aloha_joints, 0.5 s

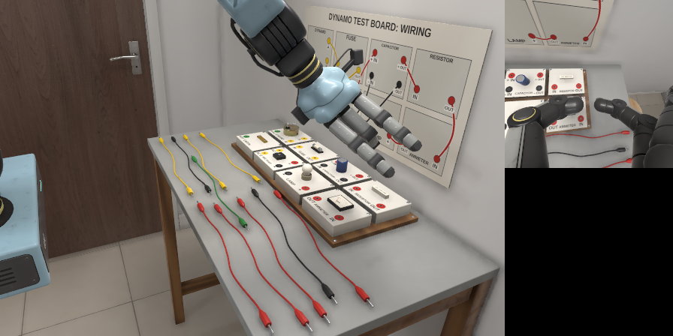R joints 49 22 46 121 90 -21 -11, 749 -148 209, 62 -22 -75, -19 -97 13, 15, tips 0 -20 158, 30 125 157, 0 18 160, -30 125 157. Torso joints 479. Camera 241 -652 503, 42 79 -46, 89 -46 0
[0.847, 0.379, 0.803, 2.116, 1.573, -0.374, -0.188, 0.10, 0.000, -0.020, 0.158, 0.030, 0.125, 0.157, 0.000, 0.018, 0.160, -0.030, 0.125, 0.157, 0.479]

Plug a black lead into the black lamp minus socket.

[0.909, 0.425, 0.895, 2.092, 1.928, -0.571, 0.040, 0.10, 0.000, -0.021, 0.157, 0.030, 0.125, 0.157, 0.000, 0.018, 0.160, -0.030, 0.125, 0.157, 0.477]
